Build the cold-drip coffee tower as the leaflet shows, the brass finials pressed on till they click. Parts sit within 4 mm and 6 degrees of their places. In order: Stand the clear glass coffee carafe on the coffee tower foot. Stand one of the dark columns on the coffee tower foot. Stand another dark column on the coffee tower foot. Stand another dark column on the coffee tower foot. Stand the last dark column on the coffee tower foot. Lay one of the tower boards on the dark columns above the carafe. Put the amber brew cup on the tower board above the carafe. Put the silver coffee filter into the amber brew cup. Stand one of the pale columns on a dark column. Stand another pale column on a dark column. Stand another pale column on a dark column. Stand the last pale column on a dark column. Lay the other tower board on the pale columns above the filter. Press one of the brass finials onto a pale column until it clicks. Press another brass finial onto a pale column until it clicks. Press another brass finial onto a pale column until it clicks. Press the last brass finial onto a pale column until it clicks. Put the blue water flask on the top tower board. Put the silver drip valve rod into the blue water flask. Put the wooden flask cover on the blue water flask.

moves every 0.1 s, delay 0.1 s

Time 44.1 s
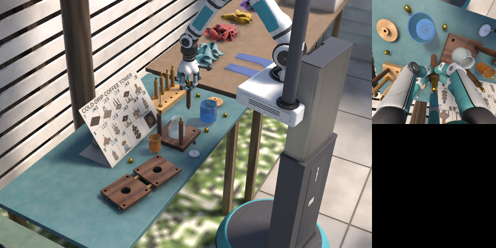C536 R504806742500600501407500464016t500485645i515495645m509513646r490513645l485495645e558661717

R514511457
R512513462
R509516473
R507517483
R504514492
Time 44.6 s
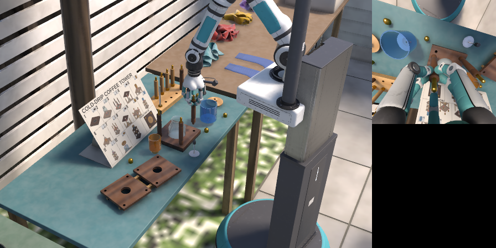C536 R510814722500600501407500464016t500485645i515495645m509513646r490513645l485495645e556660708

R502509498i475508483m484477481r517480482l524508484
hold
hold
hold
hold
hold
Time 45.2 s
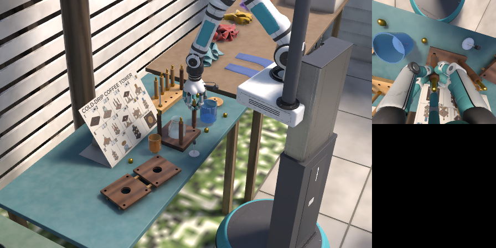C536 R510817721500600500407500464016t500485645i515495645m510513646r491513645l485495645e553663708

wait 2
R501504499
R501508498
R502510499
R502510500
R502510501
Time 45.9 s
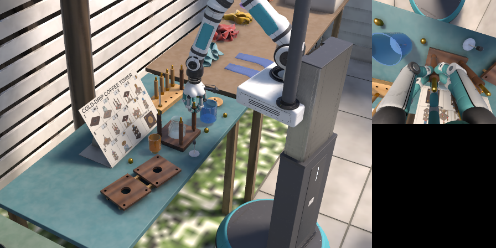C536 R510821720500600500407500464016t500485645i515495645m510513646r491513645l485495645e550665709

R502509501
R501505500
R501501500
Rm483478481
hold
Rt500514492i481507488m486483487r513484488l518506489
